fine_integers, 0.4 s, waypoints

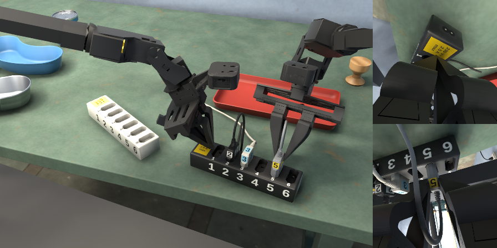R 359 -219 869, -70 7 -71, -10 -99 0, 13. L 357 -91 850, 8 -48 -87, 99 17 -1, 0. Camera -147 -268 1322, 71 32 -62, 39 -92 -2
35902,-21916,86869,-28633,1465,11787,1287,35693,-9086,84994,17492,20859,-4637,0

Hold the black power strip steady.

35899,-21943,85723,-28552,1477,11838,287,35688,-9078,84997,17492,20859,-4637,0
